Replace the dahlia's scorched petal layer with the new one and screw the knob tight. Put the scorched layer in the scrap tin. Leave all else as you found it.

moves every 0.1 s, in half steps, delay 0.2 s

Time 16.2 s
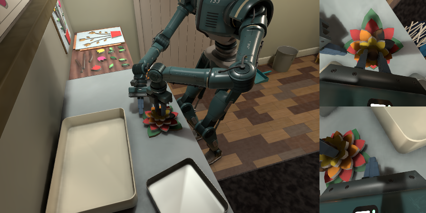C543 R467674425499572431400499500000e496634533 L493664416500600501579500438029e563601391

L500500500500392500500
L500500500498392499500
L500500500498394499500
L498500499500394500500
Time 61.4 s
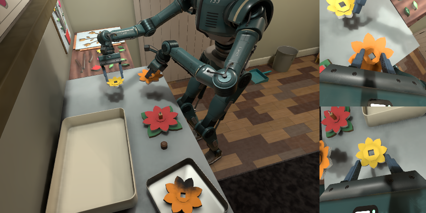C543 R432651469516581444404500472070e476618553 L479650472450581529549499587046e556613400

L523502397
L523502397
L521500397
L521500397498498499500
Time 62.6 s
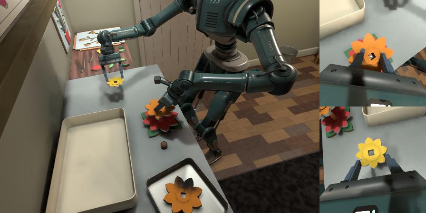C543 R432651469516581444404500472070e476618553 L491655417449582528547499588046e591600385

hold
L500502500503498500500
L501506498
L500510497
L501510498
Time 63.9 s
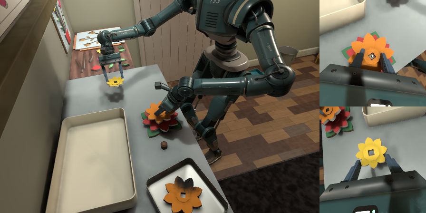C543 R432651469516581444404500472070e476618553 L491661417449581529546498589046e591602386

L500510500
L500512500
L500512500e496498499
L500512500
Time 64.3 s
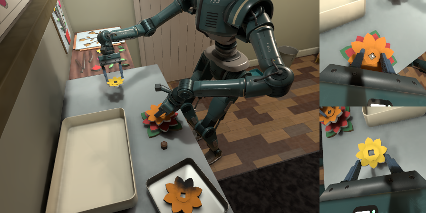C543 R432651469516581444404500472070e476618553 L491663417449581529547498589046e591603386

L500510500
L502510501
L500510500
L500508500
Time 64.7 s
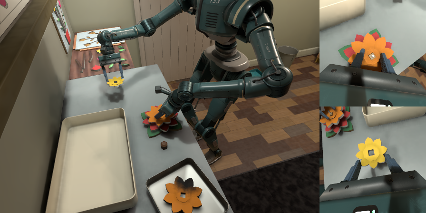C543 R432651469516581444404500472070e476618553 L491666417449581529546498589046e590603386

L500506500
hold
hold
L500502500500500500507
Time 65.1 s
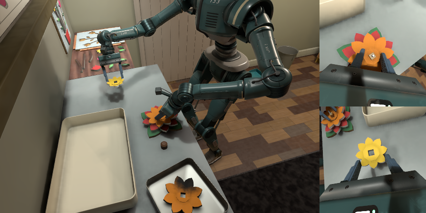C543 R432651469516581444404500472070e476618553 L491668417449581529547498589046e590604387

hold
hold
hold
R504500495 L500496500
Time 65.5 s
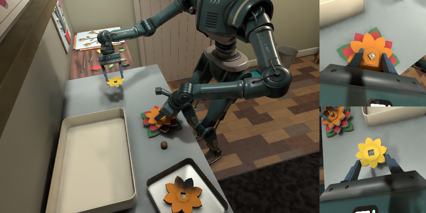C543 R432651469516581444404500472070e476618553 L491668417448581529547498588053e590604387

R515500489 L500484500
R532500474 L500462497501498498500
R549498460 L499442494500496497500
R565500447 L501442483501492493500
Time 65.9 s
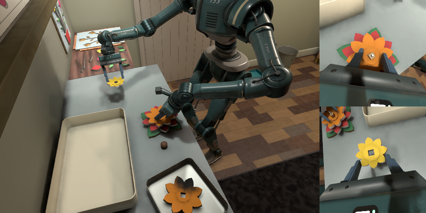C543 R434651468516581444404500472070e476618552 L491666417449581529546498589053e590604386

R574500439 L503460466502482486500
R577498436501500498500e521518465 L504480451501476480500
R577498436 L505496447501474477500
R578498435 L505502450501472477500
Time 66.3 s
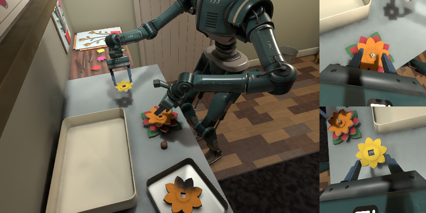C543 R447651457516581444404500472070e479622549 L491656413452584525539495592053e591599385

R580500436 L505502450501472477500
R578500438 L507502448501472477500
R577500436 L507502448500472479500
R577500436e531504450 L505504450500474479500
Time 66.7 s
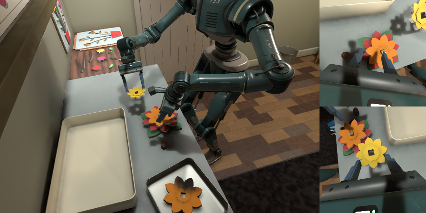C543 R464651443517582445404501472070e483624540 L493655402462591517518489598053e588598385

R578500438500502500500e532504449 L507504451501474477500
R572506443e531502453 L507506451501472477500
R558514452 L506508455500472479500
R538522470 L506514461498472480500
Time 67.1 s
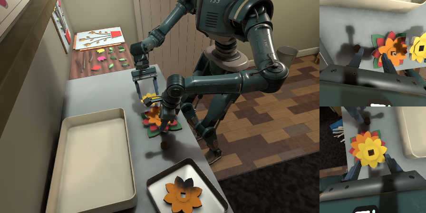C543 R481651429517582445404501472070e490625530 L494656390475596511496487599053e582597385

R516526487 L505524465497472479500
R504522498 L505536475495474481500
L505548488494476482500
L504546495496480486500
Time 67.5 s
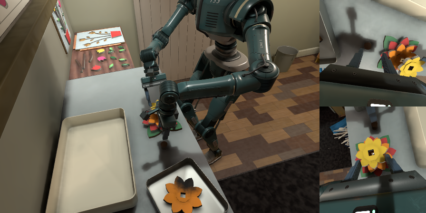C543 R490655422516582445404501473070e494626524 L495659381489599507473490596053e575597386

L501532498496486492500
L500518500498470496500
L500508500498436496500
L500500500500410497500
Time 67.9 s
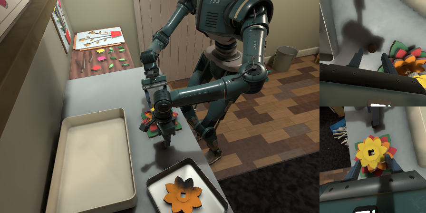C543 R490657422516582445404501472070e495626525 L496668380499600503458497591053e570601389

L500498500500402497500
L500500500500402497500
L500502500500402497500
L500500500498424499500
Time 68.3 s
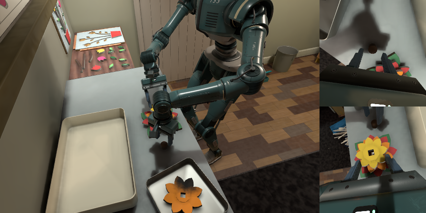C543 R490657422516582445404501472070e495626525 L496669380500600503414499551053e569602389

L500500500500464500500
L502500501500490500500
hold
L500500500
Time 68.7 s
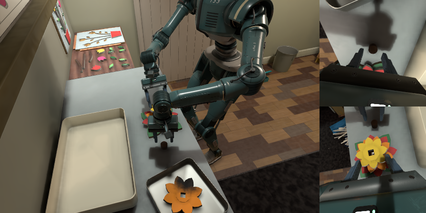C543 R490657422516582445404501472070e495626525 L496669380500600503400500501053e570603389

R498502496
R496502492502498501500
R496502492502496501500
hold
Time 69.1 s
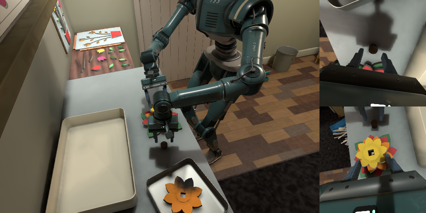C543 R490657422516582445404501473070e495626524 L496669380500600502400500500053e570603389

hold
hold
R500502500
R500506500
R502510501500502500500
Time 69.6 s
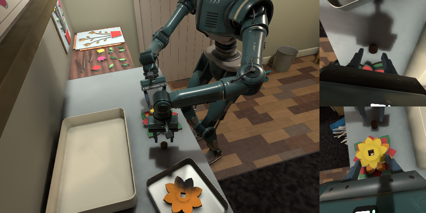C543 R490657420517582445404500471070e495625523 L496669380500600502400500500053e570603389

R502512501
R500512500
R498512499
R500510500
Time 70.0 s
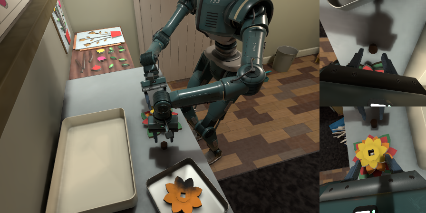C543 R490659421516582445404500472070e495626523 L496669380500600502400500500053e570603389

R500510500
R500510500
R500510500
R500510500
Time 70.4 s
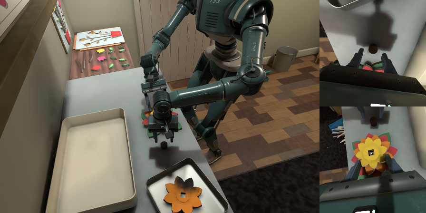C543 R490662421516582445404500472070e496626523 L496669380500600502400500500053e570603389

R500512500
R500510500
R500508500
R500506500
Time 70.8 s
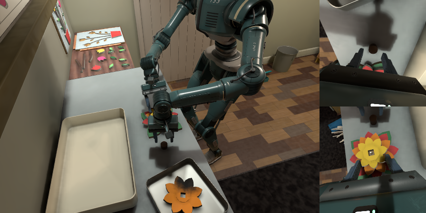C543 R490664421516582445404500472070e496627524 L496669380500600502400500500053e570603389

hold
hold
hold
R500500500500500500514 L501510498500500500491
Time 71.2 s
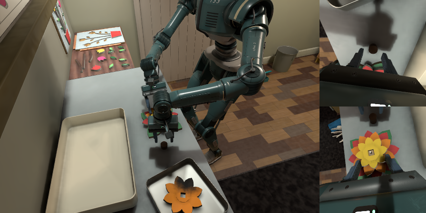C543 R490665421516582445404500472070e496627524 L496669380500600502400500500053e570603389

L500520497
L498528499
R500498500 L498532499
R498490506 L500530500
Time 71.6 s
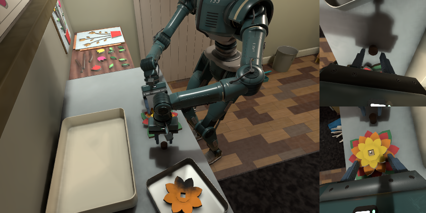C543 R490665421516582445404500472084e496627524 L496672379500600503400500500044e569603390

R495480512499500502460 L500524500500500500496
R488468514497502500460 L500512500
R478464513497506500460 L500504500500500500486
R460480508493512499460
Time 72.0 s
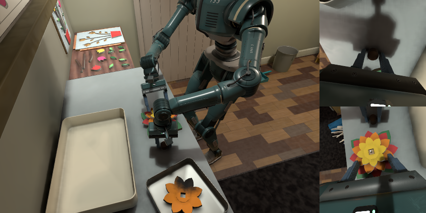C543 R489662422516582445404499472078e495627525 L496678379500600503400500500040e568606391

R439500504488518498460e497510516
R431512502488522498460
R435516500488522498460 L500496500
R448520500490518499463 L501486498499498502500
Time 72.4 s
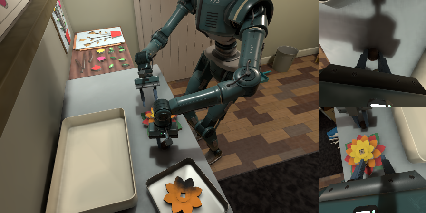C543 R479659424510578438402499482042e493628529 L496678379500600503400500500028e568606391

R460522501492512501500 L501472498500496500500
R476524501494508501500 L500450500500492500500e505474488
R489528501 L499430502500488500500
R497528500 L500418503500484500500
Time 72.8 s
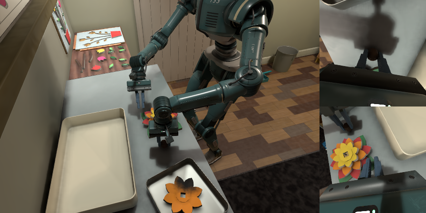C543 R468663424503573432400499494006e493629531 L496673379500600503400500498028e569605390

R500528500 L499420510501482498500
R501526498 L496436536501476498500
R500522500 L493456562498470499500
R500512500 L492476582498466499500
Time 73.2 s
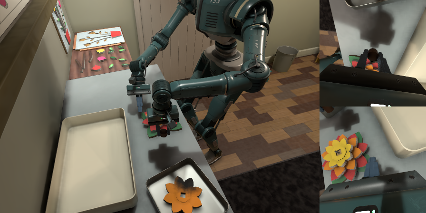C543 R467670424502573432400499495000e494631531 L496657381499600502401500485028e571598388

L490492593501464498500
L490502596501464498500
L491504592500466500500
L492512582500470500500
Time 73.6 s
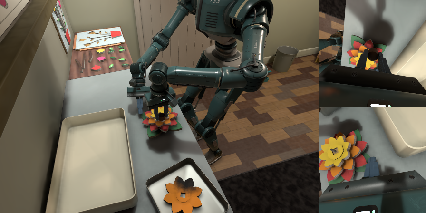C543 R467672424502573432400499495000e495631530 L494652400500600502408501461028e569598388

L494520563501476498500
L497526534501486498500
L498526512
L500518500
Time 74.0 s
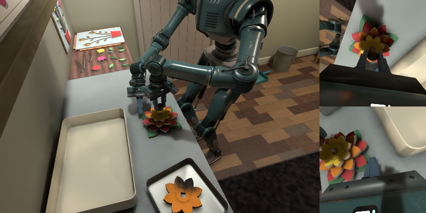C543 R467672424502573432400499495000e495631530 L493655415500600502418501443028e564601391

hold
hold
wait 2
L498502499499500502500
L498504499
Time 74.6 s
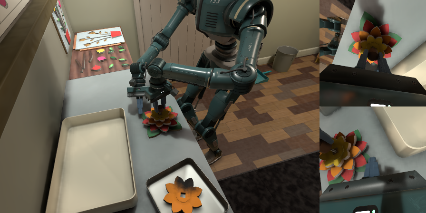C543 R467672424502573432400499495000e495631530 L493658416500600502418501442028e564603392

L500508500497500500500
L500510500
L500510500
L500508500
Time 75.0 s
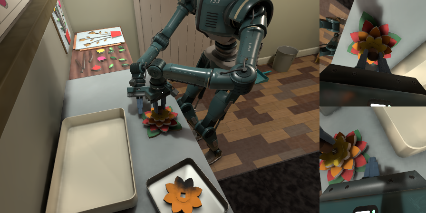C543 R467672424502573432400499495000e495631530 L492660416500600501418500442028e564603392

L500508500
L500510500
L500510500
L500510500
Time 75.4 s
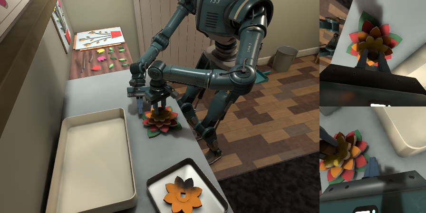C543 R467672424502573432400499495000e495631530 L492662416500600501418500442028e564604392

L500510500
hold
hold
R499506502 L500502500500506500500
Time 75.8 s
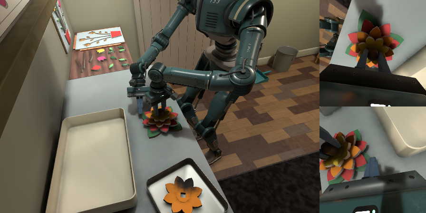C543 R467672424502573432400499495000e495631530 L492664416500600501418500442029e564605392

R500512503497502500500 L500504500500512500500
R500514503 L500504500500514500500
R500514500 L500504500498520499500
R498510499 L500504500498554499500
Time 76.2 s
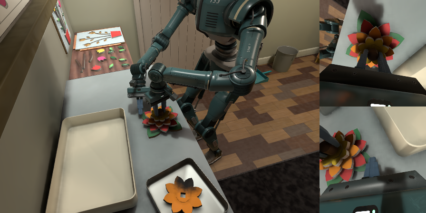C543 R467673424502572431400499496000e495632531 L492664416499600501415500447028e564605392

L500504500499588502500
R500510500503500500500 L500504500499604502500
L500504500499608502500
L500504500499608502500e498484496
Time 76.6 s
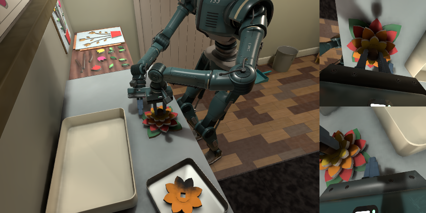C543 R467673424502572430400498496000e496632531 L493664416499600501400500491029e564604392

L500504500499608502500
L500504500499610502500
L500504500499608502500
L500504500500608503500
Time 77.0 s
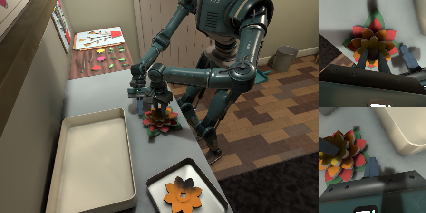C543 R467673424502572431400498496000e496632531 L493664416500600501425499566028e563601391

L499504502500608503500
L499504502499608502500
L499504502500608503500
L497504500502608501500
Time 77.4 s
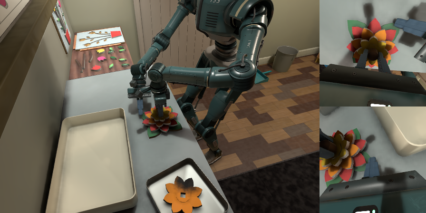C543 R467673424502572431400498496000e496632531 L493664416500600501496499600028e563600391

L499504502500608500500
L499504502500608503500
L499504502502608501500
L498504499500608500500
